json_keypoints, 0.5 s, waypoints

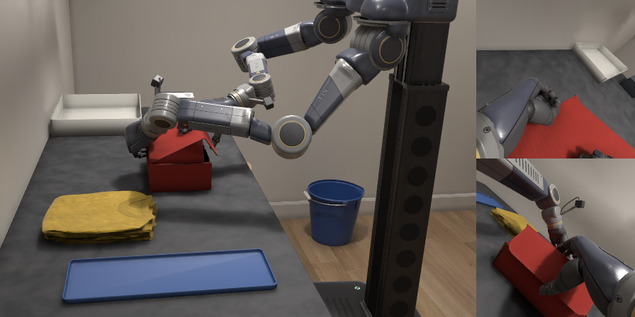R 496 50 887, 49 24 -84, 76 36 55, 87, tips 18 -3 125, 21 97 127, 4 100 125, -13 99 122, -27 96 107. L 630 27 870, -30 -76 -57, -95 20 23, 0, tips 17 -50 118, 21 -57 123, 4 -63 125, -12 -63 120, -28 -61 109. Base. Camera 550 1546 1355, -10 -94 -33, -99 10 3
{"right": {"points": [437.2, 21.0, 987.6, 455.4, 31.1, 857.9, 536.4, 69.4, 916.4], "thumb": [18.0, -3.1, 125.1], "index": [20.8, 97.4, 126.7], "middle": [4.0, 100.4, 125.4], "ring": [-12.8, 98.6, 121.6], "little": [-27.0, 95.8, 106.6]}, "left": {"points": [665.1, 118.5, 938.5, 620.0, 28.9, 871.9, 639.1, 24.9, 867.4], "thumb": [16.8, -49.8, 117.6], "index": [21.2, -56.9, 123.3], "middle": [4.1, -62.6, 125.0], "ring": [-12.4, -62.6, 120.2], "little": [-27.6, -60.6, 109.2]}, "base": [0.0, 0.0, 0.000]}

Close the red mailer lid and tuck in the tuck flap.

{"right": {"points": [451.8, 17.5, 996.4, 489.0, 35.5, 878.5, 540.1, 59.5, 918.7], "thumb": [17.4, 36.4, 122.7], "index": [19.6, 72.9, 127.8], "middle": [4.1, 89.0, 125.1], "ring": [-12.8, 95.5, 121.6], "little": [-28.0, 96.1, 106.9]}, "left": {"points": [666.3, 118.9, 939.5, 621.1, 29.1, 873.1, 640.2, 25.2, 868.5], "thumb": [17.2, -57.0, 114.6], "index": [20.1, -45.9, 120.1], "middle": [4.7, -52.6, 122.1], "ring": [-12.4, -60.0, 120.2], "little": [-27.6, -56.7, 109.2]}, "base": [0.0, -0.1, 0.000]}
